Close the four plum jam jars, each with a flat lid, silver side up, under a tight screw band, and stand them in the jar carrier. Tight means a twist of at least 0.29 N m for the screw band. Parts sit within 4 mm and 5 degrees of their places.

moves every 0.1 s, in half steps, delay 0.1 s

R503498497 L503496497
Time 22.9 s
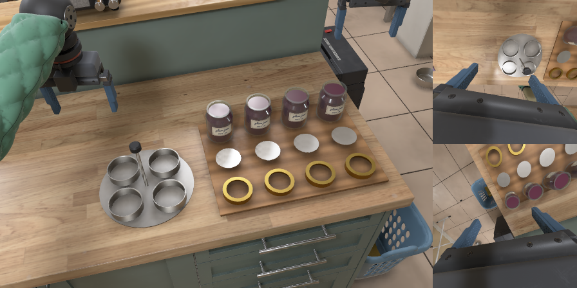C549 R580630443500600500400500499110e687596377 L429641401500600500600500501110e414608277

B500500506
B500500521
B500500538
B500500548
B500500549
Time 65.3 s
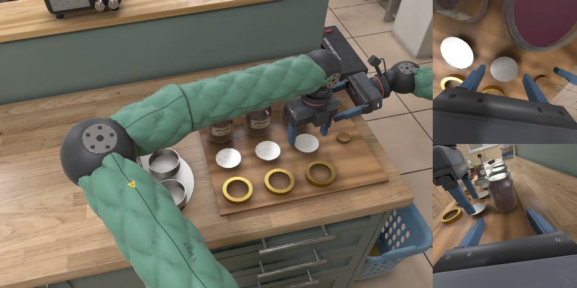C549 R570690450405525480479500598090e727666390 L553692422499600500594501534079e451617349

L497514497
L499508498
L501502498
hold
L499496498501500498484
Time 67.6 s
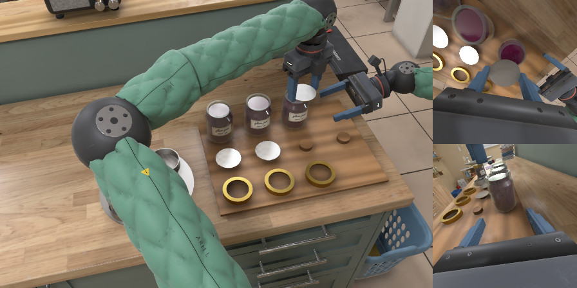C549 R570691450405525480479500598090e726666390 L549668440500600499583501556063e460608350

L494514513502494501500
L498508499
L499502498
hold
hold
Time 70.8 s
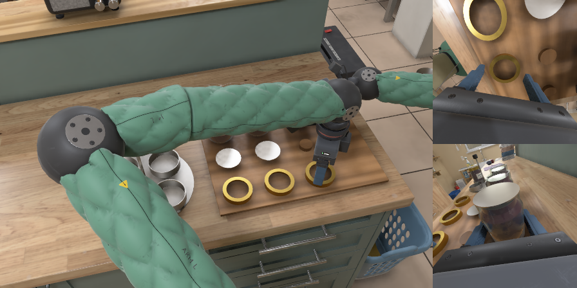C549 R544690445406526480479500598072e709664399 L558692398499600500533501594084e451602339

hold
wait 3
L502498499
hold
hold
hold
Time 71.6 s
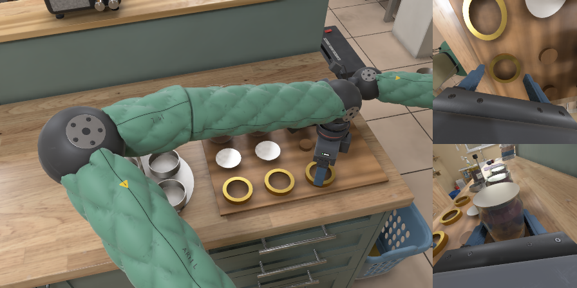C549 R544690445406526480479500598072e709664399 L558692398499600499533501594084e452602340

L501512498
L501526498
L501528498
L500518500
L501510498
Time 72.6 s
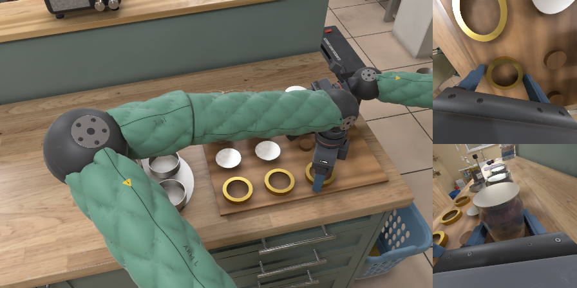C549 R544690445406526480479500598072e709664399 L558698398499600499533501594084e452605342

hold
hold
hold
L501496498500500500492
hold
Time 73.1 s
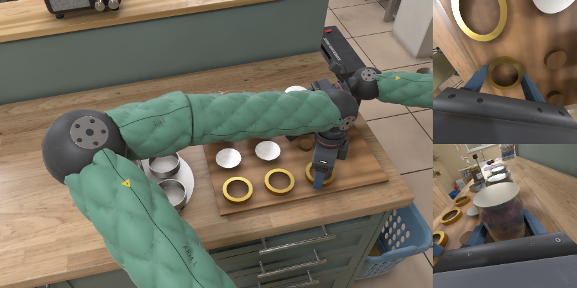C549 R544690445406526480479500598072e709664399 L558698398500600499533500594071e451605342

hold
hold
L499478498500496500500
L500452500500492500500e506482493
L498420506502486501500e510468486
L497400518501480502500e511464484
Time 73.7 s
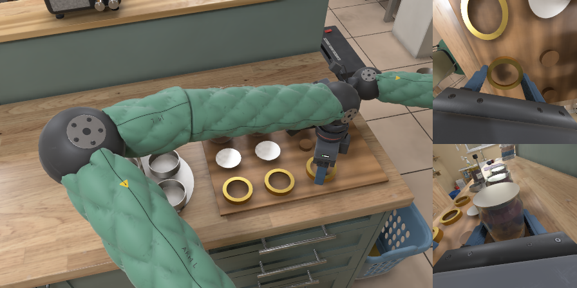C549 R544690445406526480479500598072e709664399 L558692398500600500529500596071e451603340

L490394543500472500500e517468490
L485408570500466500500
L477432599500462500500
L474462615500462500500e541504540
L472484625500462500500e548512551
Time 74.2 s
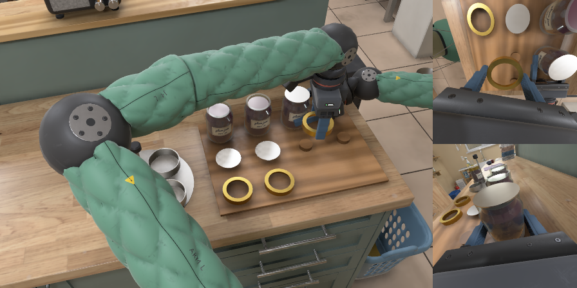C549 R544690445405526480479500598072e709664399 L553669420500600499497501600071e458594339

L472496623502464501500e551518556
L475504605501470502500
L483506578504476501500
L489508547504482501500
L492510521502488501500
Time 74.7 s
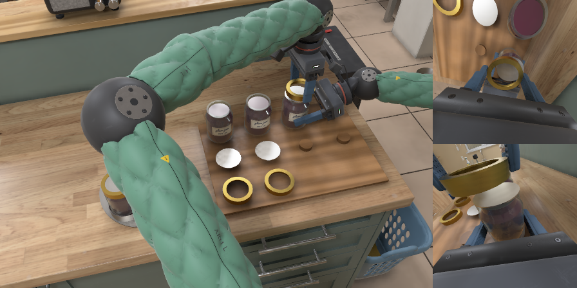C549 R544690445406526480479500598072e709664399 L548669444500600499472501596071e466597347

L496506505
L498500499
hold
hold
L499498498
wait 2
L497498497
hold
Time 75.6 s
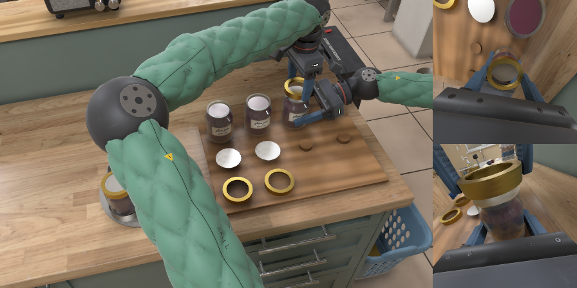C549 R544690445406526480479500598072e709664399 L548671446500600500469500595071e467598349

hold
hold
L501506498
L501514496
L499518496
L499518498e508514517
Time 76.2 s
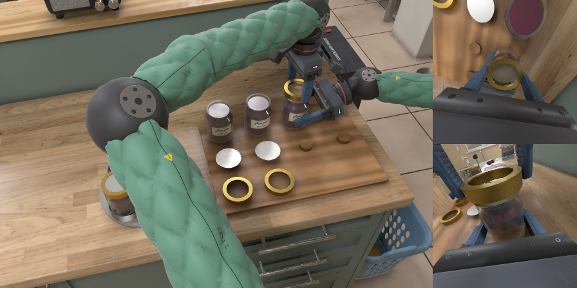C549 R544690445406526480479500598072e709664399 L548673446499600500469500595071e467598349

L499512498
L501504498500508500500
L499502498500546500500
L499502498500588500500e490546522
L499502498501612498500
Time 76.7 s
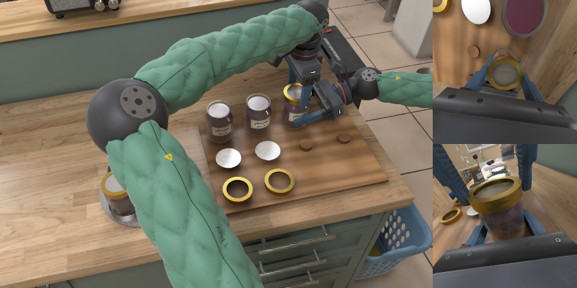C549 R544690445405526480479500598072e709664399 L548675446499600500482500598071e466600350

L499502498501616498500e487552523
L499502498501616498500
L499502498500616500500e492548523
L499502498500616500500
L499502498500616500500e496546522
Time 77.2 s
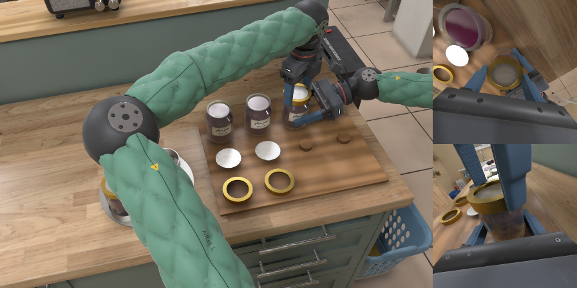C549 R544690445405526480480500598072e709664399 L548676445499600500583501556071e460612354

L499502498498614499500
L499502498498618499500e499544520
L499502498498614499500
L499502498500616500500e500540516
L499502498501616498500
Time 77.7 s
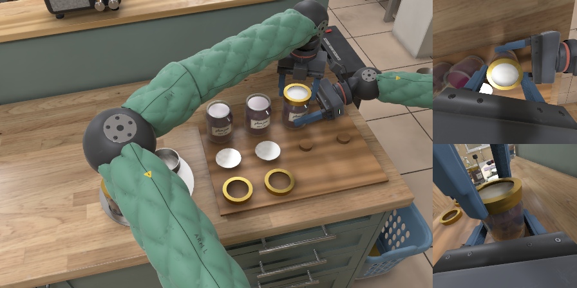C549 R544690445405526480480500598072e709664399 L548676445499600500594501466071e458619356

L499502498500614500500e502538517
L499502498498616499500
L499502498498616499500e503536518
L499502498498616499500
L499502498498614499500e504534516
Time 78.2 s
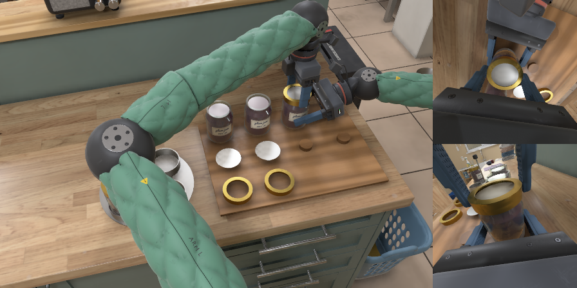C549 R544690445405526480480500598072e709664399 L548676446499600500516500401071e457626357

L499502498498616499500
L499502498498616499500e506530514
L499502498498618499500
L499502498500614500500e506530514
L499502498500612500500
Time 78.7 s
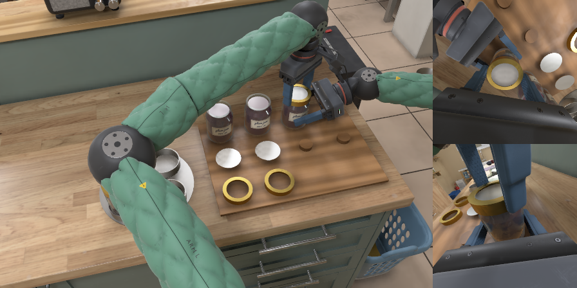C549 R544690445405526480480500598072e709664399 L548676446500600500416500446071e456634359

L499502498500612500500e508528515
L499502498500612500510
L499502498500584500500
L499502498500540500500
Le510504509
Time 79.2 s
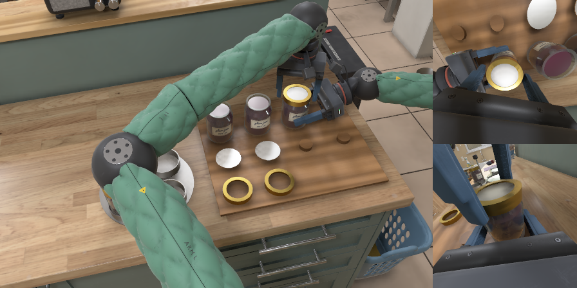C549 R544690445405526480480500598072e709664399 L548677446500600500404500529081e456638360

L501496498
L501494498500472500500
L499494498500428500500e511496507
L499494498500400500500
L499494496500390500500e511488505
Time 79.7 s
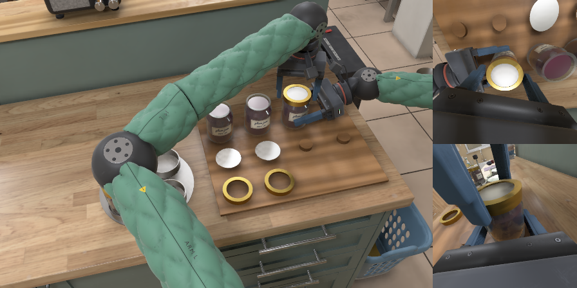C549 R544690445405526480479500598072e709664399 L548677446500600500400500496081e456636360

L499498496500388500500
L501498498500386500500e512484503
L501498498500386500500
L501496498499386502500
L499498498499386502500e513488506
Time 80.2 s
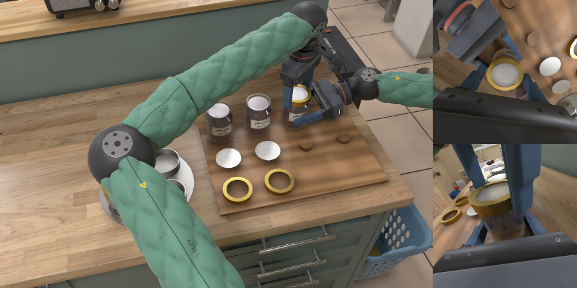C549 R544690445405526480479500598072e709664399 L548677446500600500444500417081e456631358

L499496498500388500500
L499494498502386501500e510482501
L499498498500388500500
L501496498500386500500e515482504
L499498498500388500500
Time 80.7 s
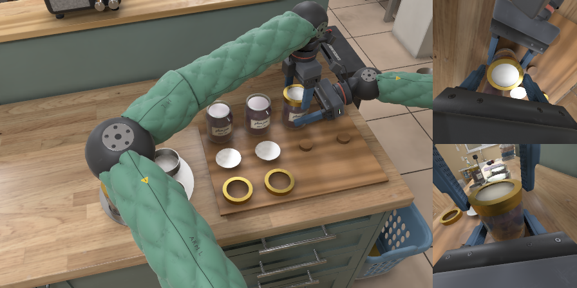C549 R544690445405526480479500598072e709664399 L548676446500600500545500411081e457625357

L499496496500392500479e512482501
L499498498500422500500
hold
L501496498500494500500
L499496498500502500500
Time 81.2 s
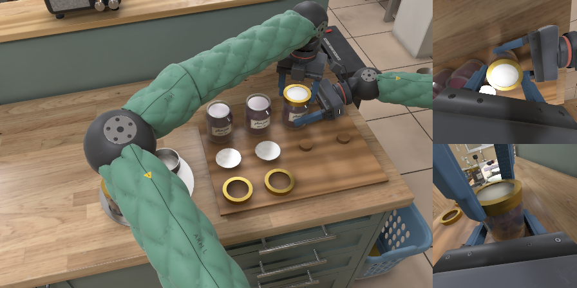C549 R544690445405525480479500598072e709664399 L548677446500600499594500466071e459619356

L499498498500538500500
L499498498500584500500e502530515
L499498498501608498500
L499500498501614498500e500536515
L499500498500614500500
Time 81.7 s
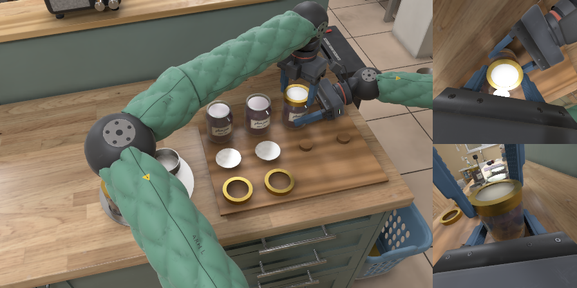C549 R544690445405526480479500598072e709664399 L548677446500600500558500419071e457624357

L499500498500614500500e504534516
L499500498500616500500
L499500498500614500500e504534516
L499500498498614499500
L499500498498612499500e506530514
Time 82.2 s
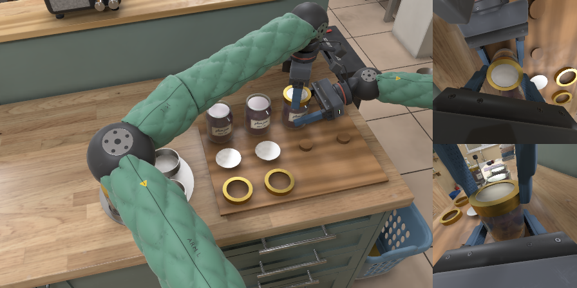C549 R544690445405525480480500598072e709664399 L548677446499600500466500406071e456630358

L499500498498612499500
L499500498500614500500e508528515
L498500499500616500500
L498500499500616500500e510524515
L499500498500604500500
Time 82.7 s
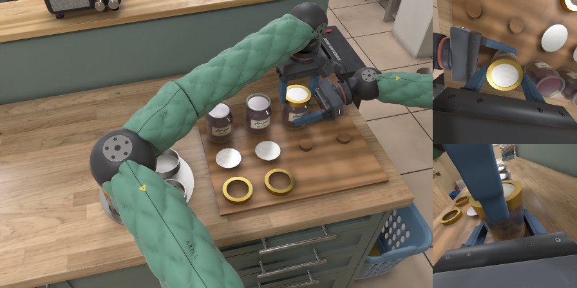C549 R544690445405525480479500598072e709664399 L548677446500600500400500493071e456636360

L499498498500562500500
hold
hold
R501498496500494500518
hold
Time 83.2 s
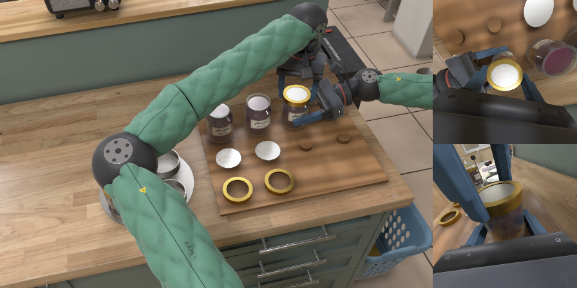C549 R544690445405526483482500598072e710663399 L548677446500600499404500528070e456638360

hold
L501498498500506500500
hold
L501486498500498500500
L501468498501494498500
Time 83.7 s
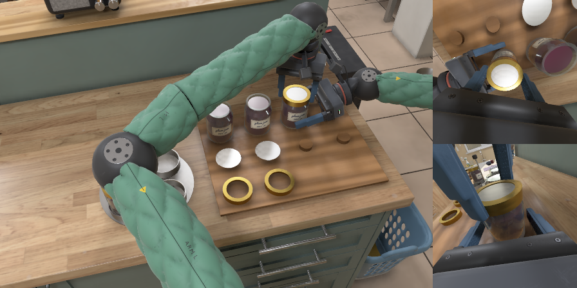C549 R544690445405526480480500598090e709664399 L548677446499600499405499530070e456638360

L501434496501486498500e515474504
L501402496502478501500e522456502
L492382490502472501500e519450497
L480384482500466500500e509454490
L450406463500456500500e479466471
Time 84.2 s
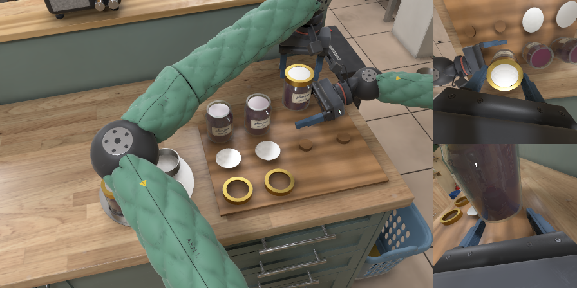C549 R544690445405526480479500598090e709664399 L546653444500600500400500509070e458625357

L421446441500448500500e445484450
L397470424500444500500e422498431
L394486419500444500500e419508426
L394492419500444500500e420510420
L394494419500444500500e422512414
